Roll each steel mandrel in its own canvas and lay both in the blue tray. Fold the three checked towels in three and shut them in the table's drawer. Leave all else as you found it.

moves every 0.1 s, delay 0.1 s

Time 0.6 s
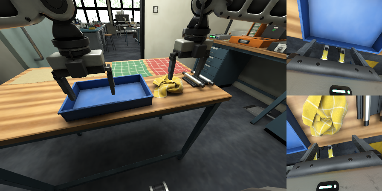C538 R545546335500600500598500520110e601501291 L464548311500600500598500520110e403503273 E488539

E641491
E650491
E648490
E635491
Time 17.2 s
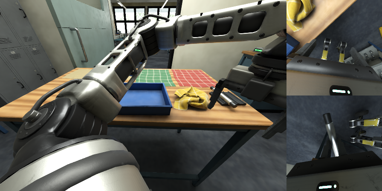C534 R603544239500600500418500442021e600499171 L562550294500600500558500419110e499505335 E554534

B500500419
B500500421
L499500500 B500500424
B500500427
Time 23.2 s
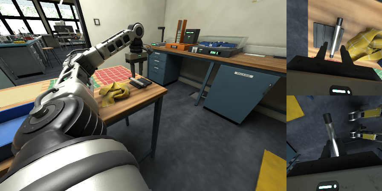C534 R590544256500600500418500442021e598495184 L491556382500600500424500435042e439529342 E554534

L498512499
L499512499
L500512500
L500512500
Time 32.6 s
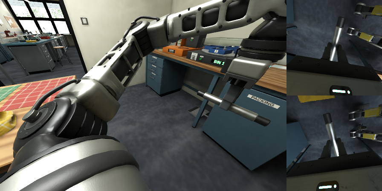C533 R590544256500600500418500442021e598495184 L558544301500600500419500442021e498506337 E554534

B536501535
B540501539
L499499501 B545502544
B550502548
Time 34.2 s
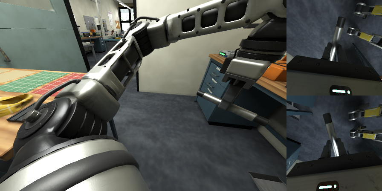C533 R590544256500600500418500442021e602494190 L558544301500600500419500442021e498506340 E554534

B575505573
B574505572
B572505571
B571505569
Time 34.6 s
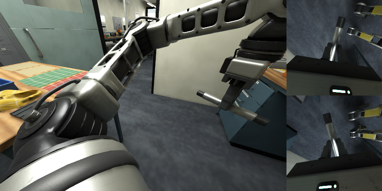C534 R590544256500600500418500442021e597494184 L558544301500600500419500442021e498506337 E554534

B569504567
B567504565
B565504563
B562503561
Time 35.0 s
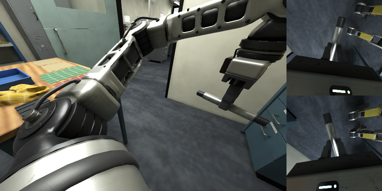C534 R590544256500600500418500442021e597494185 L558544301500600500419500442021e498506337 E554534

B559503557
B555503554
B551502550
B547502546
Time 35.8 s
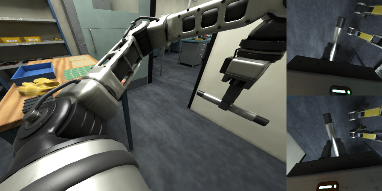C534 R590544256500600500418500442021e597494184 L558544301500600500419500442021e498506337 E554534

B524500523
L500499499 B518500518
R499498498 L500498498 B513500513
B508500507
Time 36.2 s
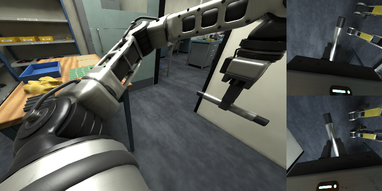C534 R590544256500600500418500442021e598494185 L558544301500600500419500442021e498506338 E554534

B504500502
B507500500
B517500500
B530500500
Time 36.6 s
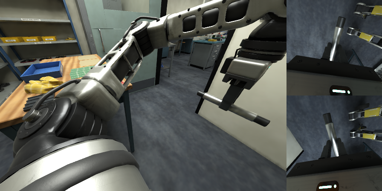C533 R590544256500600501418500442021e599494185 L558544301500600500419501442021e500506338 E554534

B541500500
B550500500
B556500501
B562500501
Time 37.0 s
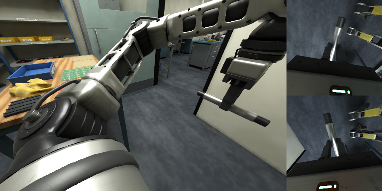C533 R590544256500600500418500442021e598494184 L558544301500600500419500442021e499506337 E554534

B565500500
B567500500
B566500500
B563500500
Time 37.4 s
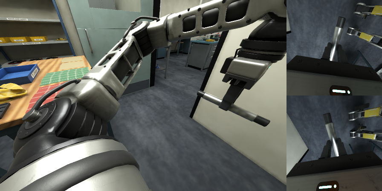C534 R590544256500600500418500442021e600494186 L558544301500600500419500442021e501506339 E554534

B558500500
B552500500
B544500500
B535500500
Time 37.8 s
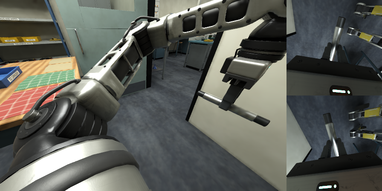C534 R590544256500600500418500442021e597494184 L558544301500600500419500442021e498506337 E554534

B524500501
B513500500
hold
hold
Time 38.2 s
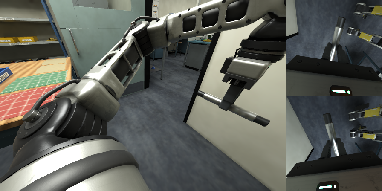C534 R590544256500600500418500442021e597494184 L558544301500600500419500442021e498506337 E554534

hold
hold
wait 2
B501500501
B504500505
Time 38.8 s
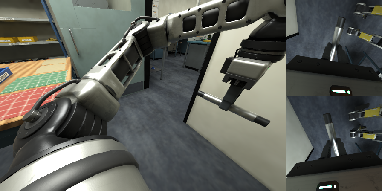C534 R590544256500600500418500442021e598494184 L558544301500600500419500442021e498506337 E554534

B509500510
B515500516
B520500521
B525501527
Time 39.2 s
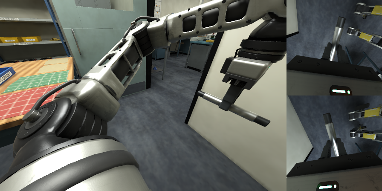C533 R590544256500600500418500442021e598494184 L558544301500600500419500442021e498506337 E554534

B530501532
R500499501 B534501537
R500499501 B538501542
L499499500 B543502546
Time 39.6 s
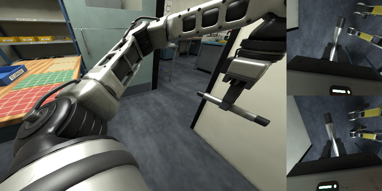C534 R590544256500600500418500442021e598494184 L558544301500600500419500442021e498506337 E554534

L499499501 B547502551
B551503555
B554503559
B557504563
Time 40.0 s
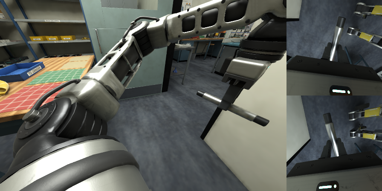C533 R590544256500600500418500442021e598494184 L558544301500600500419500442021e498506337 E554534

B560504566
B564504569
B567504572
B568504575
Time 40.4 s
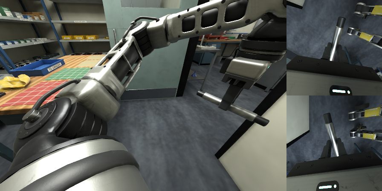C533 R590544256500600500418500442021e598494184 L558544301500600500419500442021e498506337 E554534

R499499501 B570505577
B572505578
B573506579
B574506581
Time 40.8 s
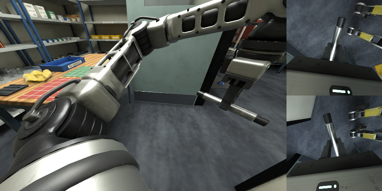C533 R590544256500600500418500442021e598494184 L558544301500600500419500442021e498506337 E554534

B575506582
B575505582
B575505581
B574506581
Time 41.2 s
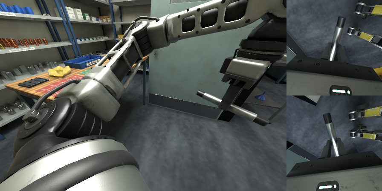C534 R590544256500600500418500442021e597494184 L558544301500600500419500442021e498506337 E554534

B574506581
R499498500 B573505580
B571505578
B569505575
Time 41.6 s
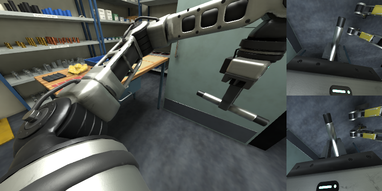C534 R590544256500600500418500442021e601494190 L558544301500600500419500442021e498506340 E554534

B567505573
B565504571
B563504568
B560503565
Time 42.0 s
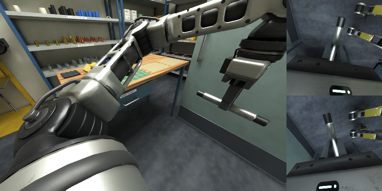C534 R590544256500600500418500442021e597494184 L558544301500600500419500442021e498506337 E554534

B556503561
B552503558
B549503554
B545502549
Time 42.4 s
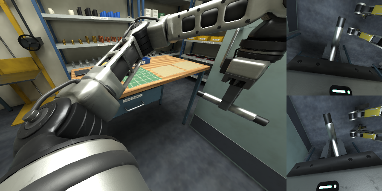C534 R590544256500600500418500442021e597494184 L558544301500600500419500442021e498506337 E554534

B541501544
B537501540
B532501535
B527501530
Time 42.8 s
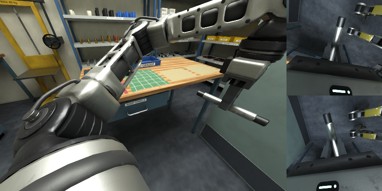C534 R590544256500600500418500442021e597494184 L558544301500600500419500442021e498506337 E554534

B522501524
R500498499 L500498499 B518500519
B513500514
R500498498 B508500508
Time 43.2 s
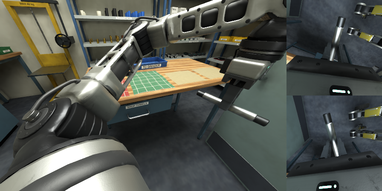C534 R590544256500600500418500442021e598494184 L558544301500600500419500442021e498506337 E554534

hold
hold
hold
hold
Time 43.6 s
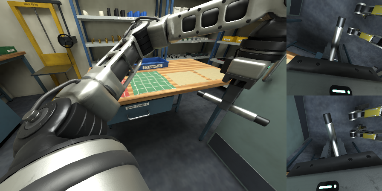C534 R590544256500600500418500442021e598494184 L558544301500600500419500442021e498506337 E554534

hold
E490503
E465509
E432517
E404524
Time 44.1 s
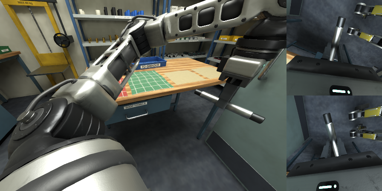C534 R589544260500600500421500439021e599494188 L555544303500600500421500439021e494506337 E552535

E392527
E401525
E429518
hold
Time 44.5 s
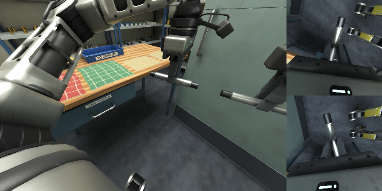C541 R565541297500600500457500410021e606491238 L515541321500600500457500410021e445503324 E525542

hold
hold
hold
hold
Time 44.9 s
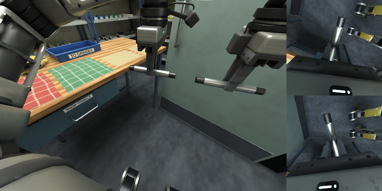C542 R558541303500600500465500406021e605491248 L507541322500600500465500406021e437503318 E520543

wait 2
B504500500
B516500500
B532500500
B546500499
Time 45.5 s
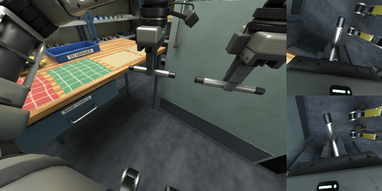C542 R558540303500600501465501406021e605491247 L507540322500600501465501406021e436503317 E520543

B555500499
B556500500
B552500500
B542500499
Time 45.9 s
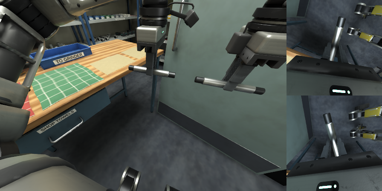C542 R558541303500600500465500406021e604491245 L507541322500600500465500406021e436503315 E520543

B529500499
B513500500
B504500505
B505500515
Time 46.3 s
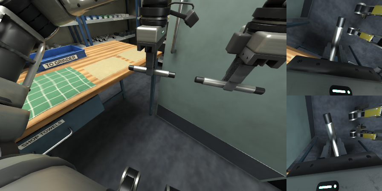C542 R558541303500600500465500406021e605491247 L507541322500600500465500406021e437503318 E520543

B513500526
B521501537
L499499501 B527501547
R499499501 B532502556
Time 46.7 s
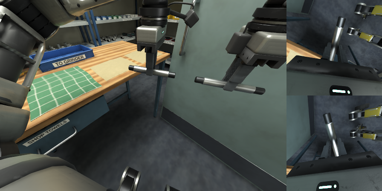C542 R558540303500600500465500406021e605491248 L507541322500600500465500406021e437503318 E520543

B536502563
B540502570
R499498500 B542502575
B543503577
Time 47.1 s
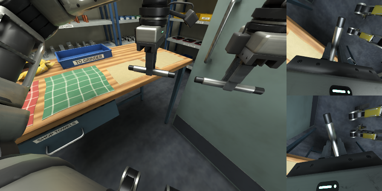C542 R558541303500600500465500406021e605491243 L506540322500600500465500406021e438503318 E520543

L499499500 B544504578
B544504578
B543503577
B540503573
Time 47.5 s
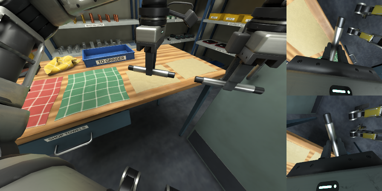C542 R558540303500600500465500406021e605491243 L506541322500600500465500406021e438503318 E520543

B537502568
B534502561
R500499499 B530501553
B525501544
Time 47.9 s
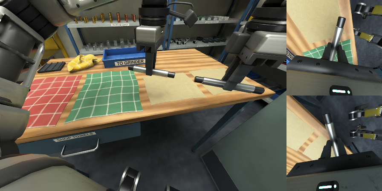C542 R558540303500600500465500406021e605491244 L506541322500600500465500406021e438503318 E520543

B519501534
B512501523
R501498498 L501498499 B506500512
hold
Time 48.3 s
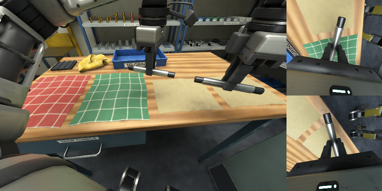C542 R558541303500600500465500406021e605491247 L506541322500600500465500406021e437503318 E520543

hold
hold
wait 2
E497500
E479500
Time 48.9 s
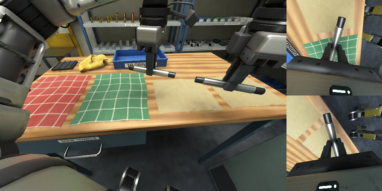C542 R558540303500600500465500406021e605491248 L507541322500600500465500406021e437503318 E520543

E451500
E425500
E416500
E431500
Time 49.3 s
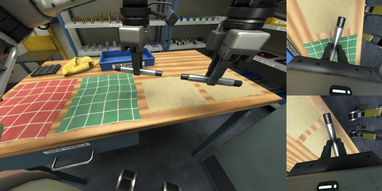C542 R546540311500600500481500402021e601491264 L492541322500600500481500402021e423503307 E511543

hold
hold
hold
hold
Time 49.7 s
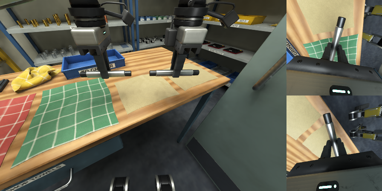C542 R525540319500600500504500400021e590491287 L470541317500600500504500400021e407503287 E498543

hold
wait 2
R503499503500499500500 L503499501500499500500
R508501507500498500500 L507501502500498500500
R514503514500497500500 L513503503500497500500
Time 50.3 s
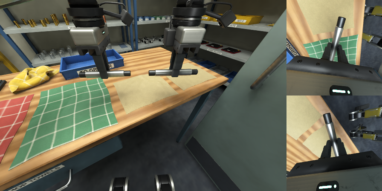C542 R526541320500600500506500400021e590491287 L471541318500600500506500400021e407503287 E497543

R519504519500495500500 L517504504500495500500
R524505524500493500500 L522505506500493500500
R528506528500493500500 L525506507500493500500
R531508531500492500500 L528507508500492500500
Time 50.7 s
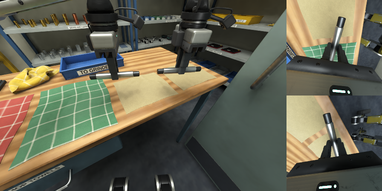C542 R536544331500600500515500401021e594496288 L480544320500600500515500401021e416503291 E497543

R532509533501491500500 L528508508500491500500
R531509532501491500500 L528509508501491500500e525498508
R530509531500492499500 L528510508501492499500e525499507
R528509529500492499500 L526509507500492499500
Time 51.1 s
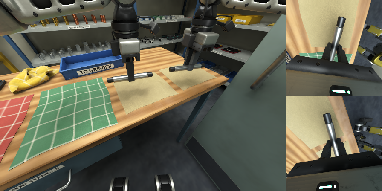C542 R548547343499600500526500404021e596501289 L491547323500600500527500404021e424503295 E497543

R525509526500492500500e498506504 L522510507500493500500
R520509521501493500500 L518509505500494500500
R514508516501494500500 L514509504500494500500
R509509511500495500500 L510509503500495500500
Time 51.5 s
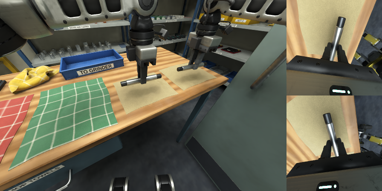C542 R559553355500600500538500407021e595505292 L500553326500600500538500407021e435505298 E497543

R506509508500496500500 L507509502500496500500
R505510506500497500500 L505510501501497500500
R505511506501497500500 L505511501501497500500
R505511505501497500500 L504511500500497500500
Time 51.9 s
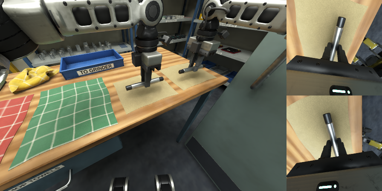C542 R561557357500600500542500409021e594507293 L503557327500600500542501409021e437506299 E497543

R504510504500498500500 L503510500
R502508503500499500500 L502509500500498499500
R501507501500499500500 L502507500
R500505500500499500500 L500505500
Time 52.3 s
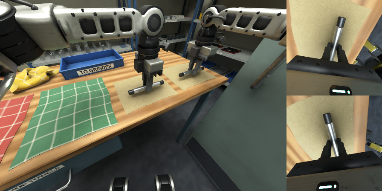C542 R563562359500600500545500411021e595510294 L504562327500600500545500411021e438509300 E497543

R500504500 L500504500
R500503500 L500503500
R500503499 L500503500
R500502499 L500502499
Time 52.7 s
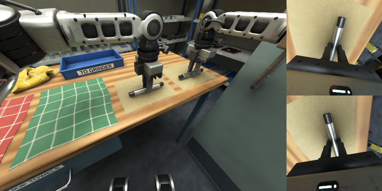C542 R563564359500600500545500411021e595511294 L504564328500600500545500411021e438510300 E497543

hold
R500499500 L500499500
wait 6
R500498499 L500498499
hold
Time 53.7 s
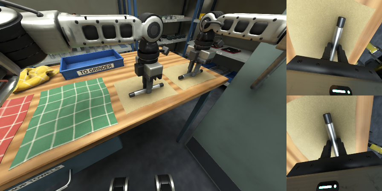C542 R563565359500600500545500411021e595511294 L504565328500600500545500411021e438511300 E497543

R500498499
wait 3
R500499500 L500500499
hold
hold
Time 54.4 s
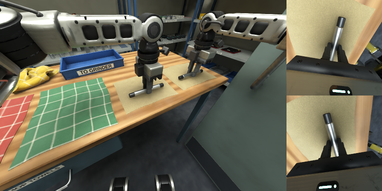C542 R563565359500600500545500411021e595511294 L504565327500600500545500411021e438511300 E497543

L500499500
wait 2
R500499499500500500505 L500499500500500500505
hold
R500500500500500500510 L500500500500500500510
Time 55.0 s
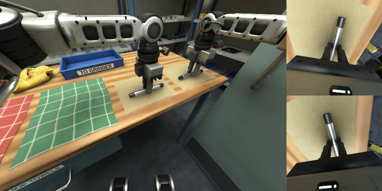C542 R563565359500600500545500411021e595511294 L504565327500600500545500411021e438511300 E497543

hold
hold
hold
R500498499 L499498500
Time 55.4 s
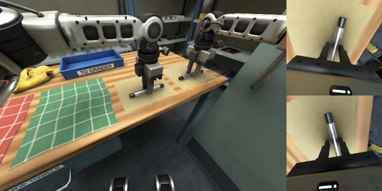C542 R563565359500600500545500411031e595511294 L505565327500600500545500411031e438511300 E497543

R499495499 L499495499
R499490499 L499490499e500490497
R499486499 L499486499e501489497
R498485499 L499485499
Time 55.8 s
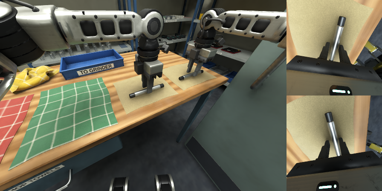C542 R563562359500600500545500411031e595510294 L504562327500600500545500411031e438509300 E497543

R497488498 L499488498
R495493496 L498493497
R492497493 L496497495
R488499488 L494500492
